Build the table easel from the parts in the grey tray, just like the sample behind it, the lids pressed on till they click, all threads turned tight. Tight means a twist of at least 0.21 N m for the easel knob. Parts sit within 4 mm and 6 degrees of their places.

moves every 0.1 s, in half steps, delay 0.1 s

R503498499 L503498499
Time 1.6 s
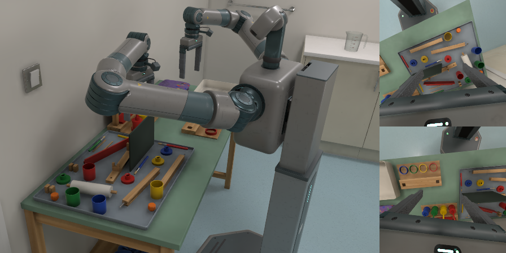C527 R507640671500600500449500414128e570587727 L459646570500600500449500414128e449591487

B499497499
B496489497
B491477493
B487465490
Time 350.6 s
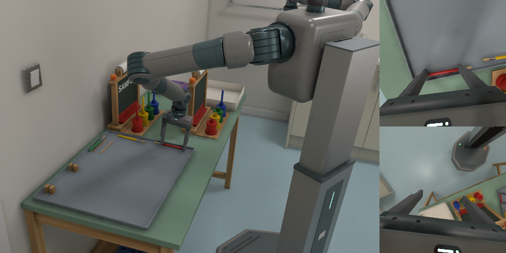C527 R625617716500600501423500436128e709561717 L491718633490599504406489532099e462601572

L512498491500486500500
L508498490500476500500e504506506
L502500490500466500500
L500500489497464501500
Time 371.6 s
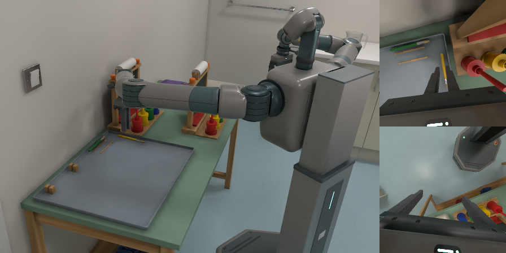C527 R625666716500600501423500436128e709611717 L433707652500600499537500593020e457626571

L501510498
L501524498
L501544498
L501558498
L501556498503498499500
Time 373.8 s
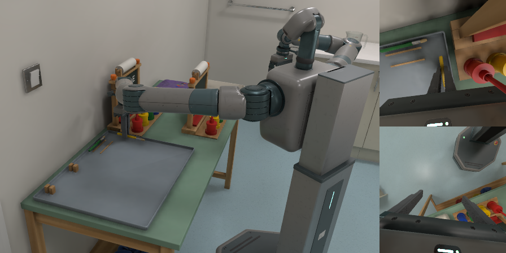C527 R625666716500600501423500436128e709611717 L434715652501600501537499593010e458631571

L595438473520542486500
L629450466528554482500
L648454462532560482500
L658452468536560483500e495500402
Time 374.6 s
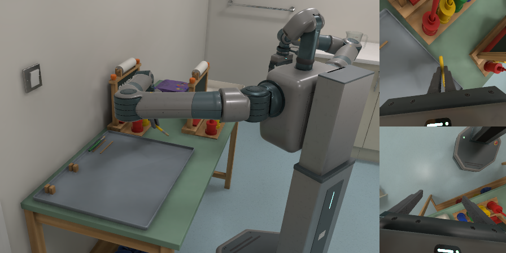C527 R625666716500600501423500436128e709611717 L473696644519595525577469556010e455626543

L658432511532534495500e501492498
L654430522530528498500
L651428536531522503500
L644428554532516505500
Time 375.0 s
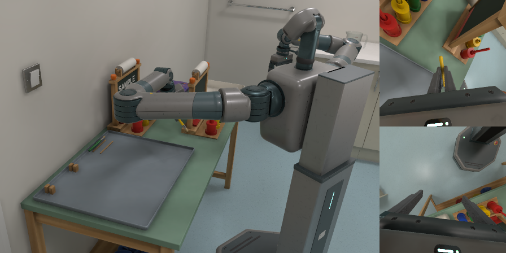C527 R625666716500600501423500436128e709611717 L500685647527589537585460533010e455625541

L635428574536508507500
L621430595538500507500
L608434612542494509500
L595438626547488511500
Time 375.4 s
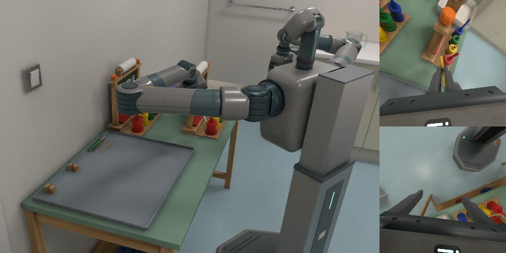C527 R625666716500600501423500436128e709611717 L522673659526582551589459520010e455623555

L585444635553486513500
L574450642560482517500e550576650
L564456640566480522500e564606645
L549468622569476527500e574622629
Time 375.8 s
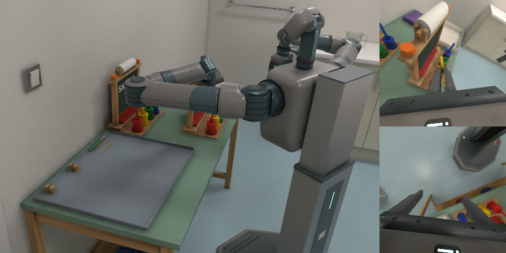C527 R625666716500600501423500436128e709611717 L537664681515566574591462515010e460628580

L533480597567472533500
L521494561563468542500
L509506522557460553500
L502520490550456556500e596622565
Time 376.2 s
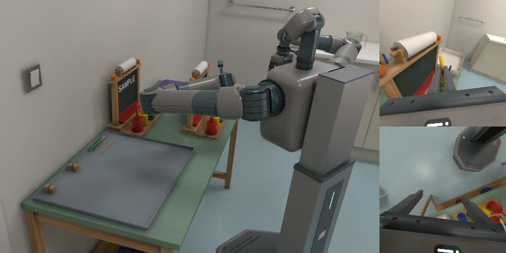C527 R625667716500600501423500436128e709611717 L544660700494535593595473516010e472647601

L497538467540456553500e590614545
L494550464528464540500e571596522
L496552471516478525500e545564506
L497540484
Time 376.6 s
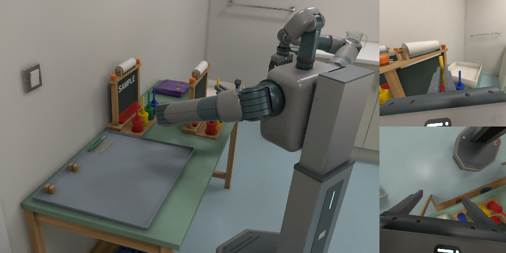C527 R625667716500600500423500436128e709611717 L544665698465505594594496535010e487666610

L498528493
L499514497
L499508497
hold
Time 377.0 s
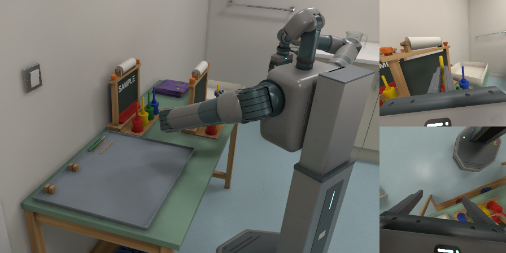C527 R625666716500600501423500436128e709611717 L544671696461500592592500539010e489671610

L499502497500498500500
hold
hold
hold
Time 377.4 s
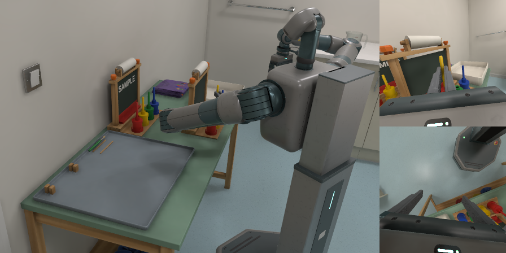C527 R625666716500600501423500436128e709611717 L544672696461500592592500539010e490671610

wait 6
L499504497
L497510497
L497516497
L497520497
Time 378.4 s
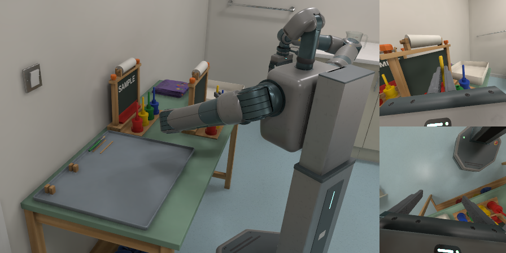C527 R625666716500600500423500436128e709611717 L544673696460500592592500540010e490672609

L499530497
L499542497
L499562497
L499574496e508530479
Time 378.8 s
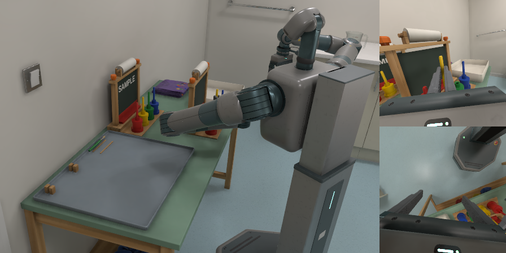C527 R625666716500600500423500436128e709611717 L544679696460500592592500540010e490674607

L501570496
L499552496
L501534498
L499524497
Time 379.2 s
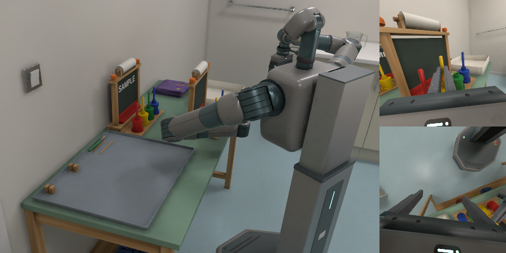C527 R625666716500600501423500436128e709611717 L544690696460500592592500540010e492679604

L501514498
hold
hold
hold
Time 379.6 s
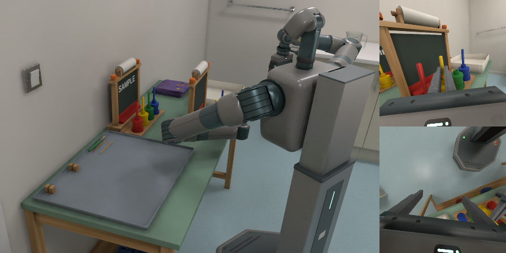C527 R625666716500600500423500436128e709611717 L544692696460500592592500540010e492681603

L499498497500500500517
hold
hold
hold
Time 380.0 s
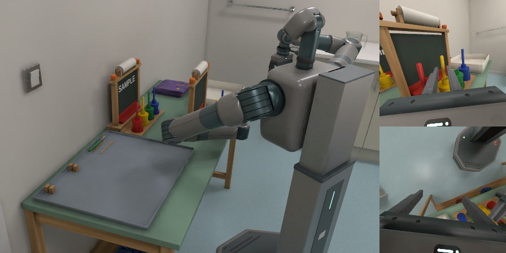C527 R625666716500600500423500436128e709611717 L544692696460500592592500540027e492681603

L502498494
L506498483
L512496466
L523492442502502501500
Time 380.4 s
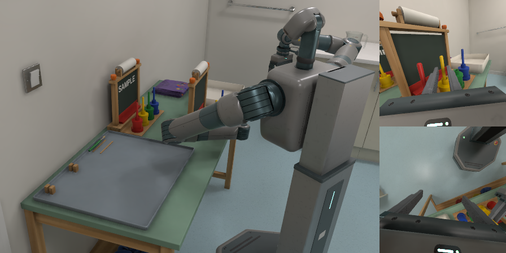C527 R625666716500600500423500436128e709611717 L544692695460500592592500540027e492681603

L533482431504506499500e501526473
L536458449510516497500e490518464
L535430481517528493500
L532392518527542491500
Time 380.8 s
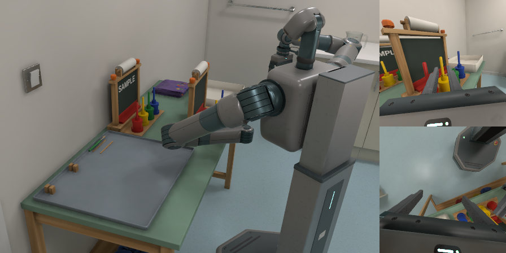C527 R625666716500600500423500436128e709611717 L550689686466498594594498534027e493685599

L532364541533554486500e420402497
L528344551531564484500e407370494
L525336547528570481500e404354484
L512334530519572477500e402346458
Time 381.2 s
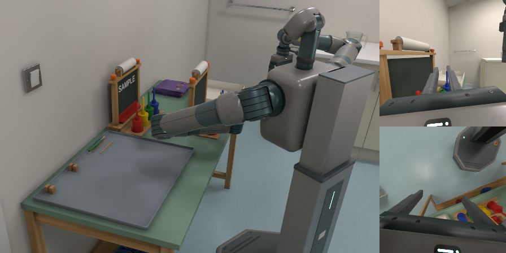C527 R625667716500600500423500436128e709611717 L555667693495483598599487503027e482672597

L493334512510570474500e407348434
L463344495496560464500e410356408
L433358486482548455500
L400380487470528442500
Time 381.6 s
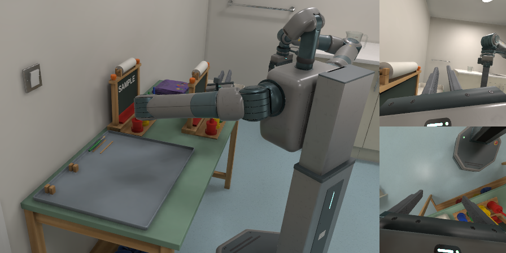C527 R625667716500600500423500436128e709611717 L552640696528476593589471466027e466647588

L373402492463510433500
L352430497456492427500e467418403
L339456499455480424500e475418410
L331488496453468425500e484424422
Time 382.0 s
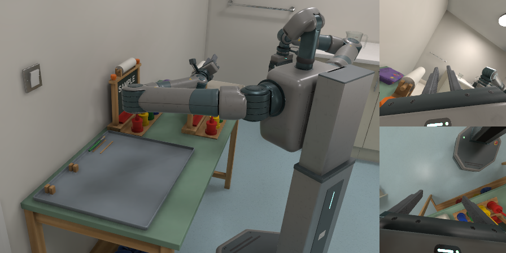C527 R625666716500600500423500436128e709611717 L531624695526485596568432472027e457630570

Re495500502 L326516492453458430500e489432430
L326540488456450433500e495444445
L325554483457444436540
L330564476461440437540
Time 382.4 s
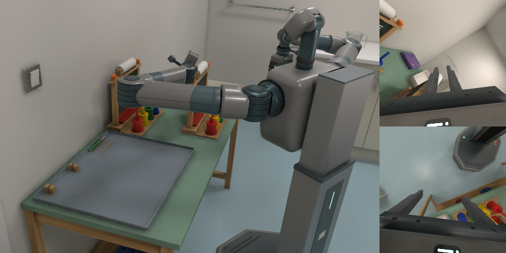C527 R625666716500600501423500436128e709611717 L502627693500505600535407505029e455618556

L335572468460438441526
L345584452458438444500
L356594439457440448500e503466486
L368604424453442453500
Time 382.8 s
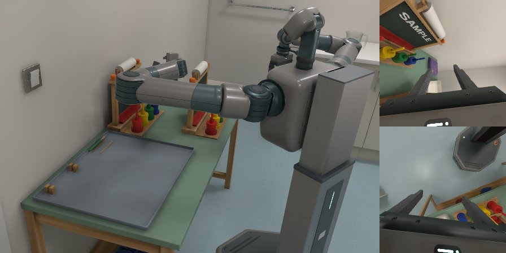C527 R625666716500600501423500436128e709611717 L474640687472533590494406532070e455613551

L378610415452442457500
L384612409451442459500
L389612408451442459500
L394614406450444456500e501494520
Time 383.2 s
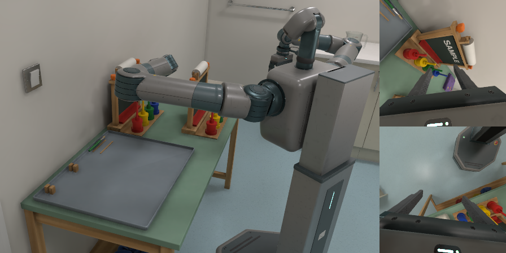C527 R625666716500600501423500436128e709611717 L453658673458563565457423547070e455608548

L401616404447448453500e502496530
L407618405445454446500e502504537
L412616413448462439500
L419606441461472439500
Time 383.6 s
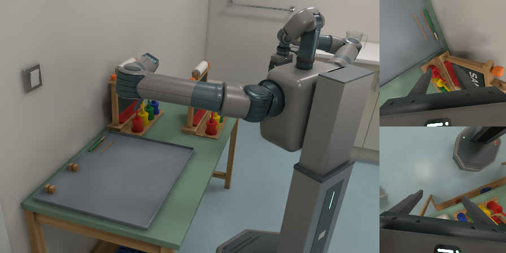C527 R625666716500600501423500436128e709611717 L436678657467589530425456549070e456608551

L426598469476482442500
L433588491490490452500
L442584502498494459500
L456574503502496471500
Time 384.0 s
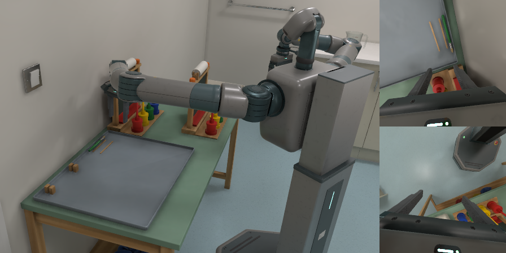C527 R625666716500600501423500436128e709611717 L423695652497599514411491544070e456616561

L475564504504498484500
L489544500
L496524499
hold
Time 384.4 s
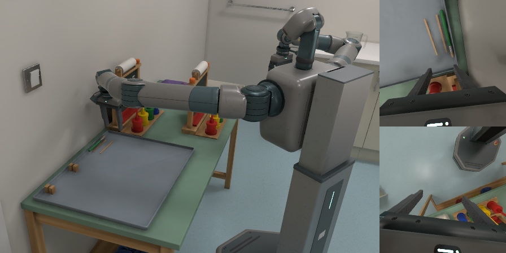C527 R625666716500600501423500436128e709611717 L419706652508598516410500543070e457625569

hold
L500498500500500500500
hold
hold
